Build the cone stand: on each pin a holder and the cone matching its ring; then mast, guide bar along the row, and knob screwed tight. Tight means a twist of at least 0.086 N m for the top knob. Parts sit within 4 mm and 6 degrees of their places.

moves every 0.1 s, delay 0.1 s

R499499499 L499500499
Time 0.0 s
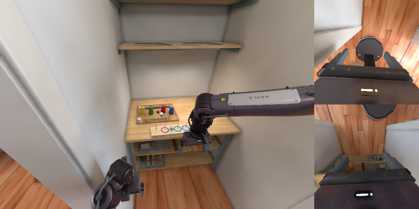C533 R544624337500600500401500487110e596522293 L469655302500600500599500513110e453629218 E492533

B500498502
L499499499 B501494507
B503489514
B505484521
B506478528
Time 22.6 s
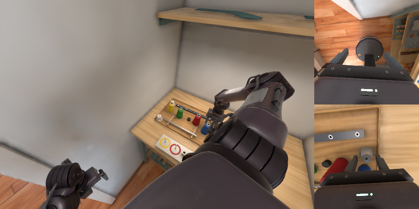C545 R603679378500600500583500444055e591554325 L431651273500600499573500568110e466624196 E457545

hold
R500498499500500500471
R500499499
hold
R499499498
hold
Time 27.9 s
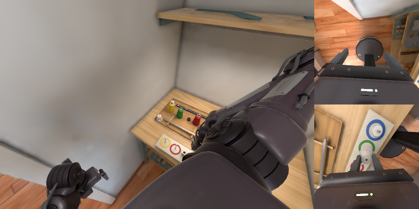C545 R556664315500600500493500400034e597531315 L431651274500600500573500568110e466624197 E457545

R500529499
R500522499
R500512499501500500518
R500505499
hold
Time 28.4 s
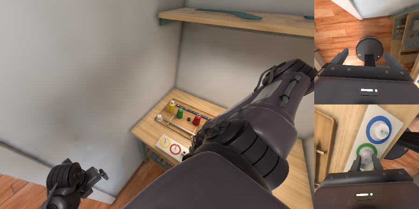C545 R556677315500600500493500400034e595542320 L431651273500600499573500568110e466624196 E457545

hold
hold
hold
hold
hold
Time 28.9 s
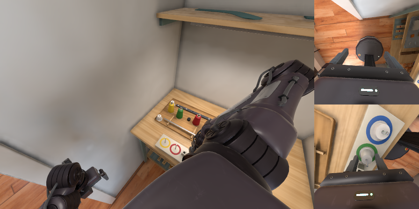C545 R556678315500600500493500400052e595543320 L431651273500600499573500568110e466624196 E457545

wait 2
R500488499
R500475499
R499463500e508470482
R496456504500501501500
R488461517501502503500
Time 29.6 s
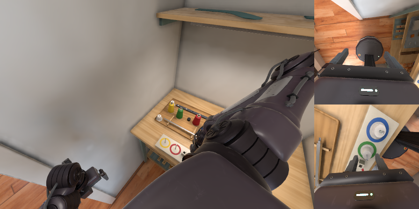C545 R556668315500600501493501400052e597534316 L431651273500600499573500568110e466624196 E457545

R480472530501503504500
R475485540501504505500
R472496545501504506500
R471500545502504506500
R472500543502504506500
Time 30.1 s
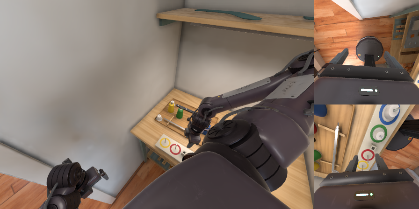C545 R543656336491600503486502401052e598534314 L431651274500600499573500568110e466624196 E457545

R472499543502504506500
R472499543502504506500
R471499544502504506500
R472499544501504506500
R472499544501504506500
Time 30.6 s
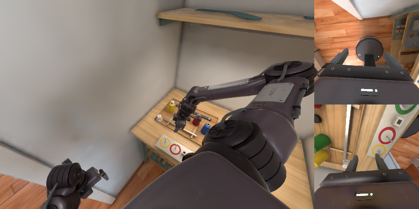C545 R529656358481598507479503402052e594544321 L431651273500600500573500568110e466624196 E457545

R472499544502504506500
R472499543502504506500
R471499543502504506500
R473499541501504505500
R476499538501503505500
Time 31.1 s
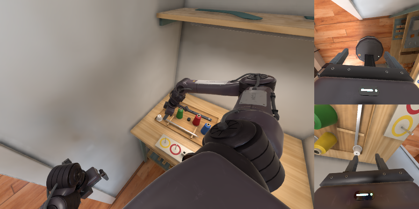C545 R514656383470595510471501404052e585559330 L431651273500600500573500568110e467624196 E457545

R481498528501503504500
R488498517501502503500e485507508
R495498508
hold
hold
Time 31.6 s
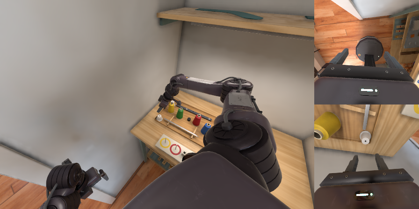C545 R505656397465593512467500405052e576566335 L432651273500600499573500568110e467624195 E457545

hold
hold
R500510499
R501521499
R502528499
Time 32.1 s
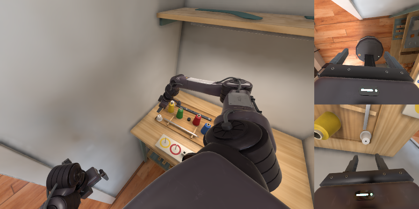C545 R505658397465593513467500405052e575566335 L432651273500600500573500568110e467624196 E457545

R502532499
R501533498
R500531498
R500524499
R500517498
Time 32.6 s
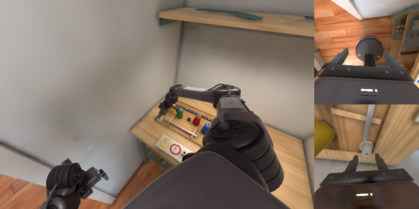C545 R506675397465593512467500405052e569574335 L432651273500600500573500568110e467624196 E457545

R500508498
hold
hold
R500499499500501500474
hold
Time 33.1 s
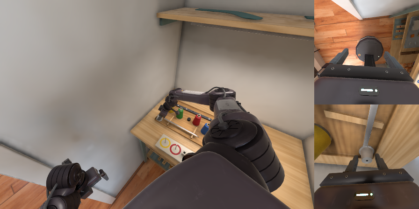C545 R506680397465593512467500406052e568577335 L432651273500600500573500568110e467624196 E457545

R500499498500500500500
R500499498
hold
hold
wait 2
R501487497500499500490
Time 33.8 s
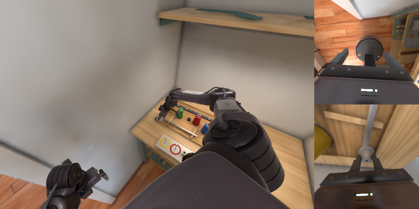C545 R506680397465593512467500406034e567577335 L432651273500600499573500568110e467624196 E457545

R502474493500498500500
R507467482500495499500
R512466469500490499500
R517474458500486499500
R519483451500483499500
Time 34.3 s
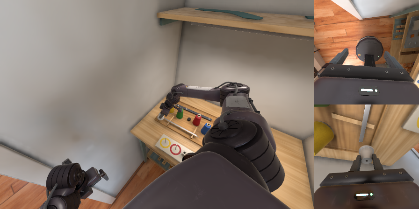C545 R509668390465593510475501403034e578568333 L432651273500600499573500568110e467624195 E457545

R519488448499482499500
R519489448499482499500
R519489449499482500500
R520489449500483500500
R520489448500483501500
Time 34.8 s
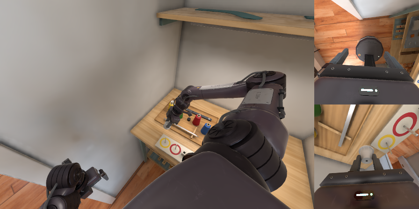C545 R519661363465594498508500400034e591552325 L431651273500600499573500568110e467624196 E457545

R520489448499482501500e512474484
R519489450499483501500
R517492455499485502500
R512501469499490501500
R505509484500495501500
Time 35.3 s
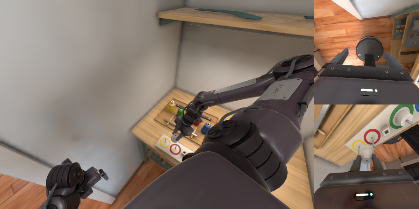C545 R530655336466593486539500408034e597536317 L431650273500600500573500568110e466624196 E457545

R502508493
R501503499500499500500
hold
hold
hold
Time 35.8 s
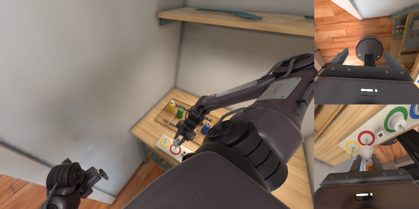C545 R531658332466593484544500410034e596536317 L431651273500600499573500568110e466624196 E457545

hold
hold
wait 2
R500500498
R499502497
R499504497
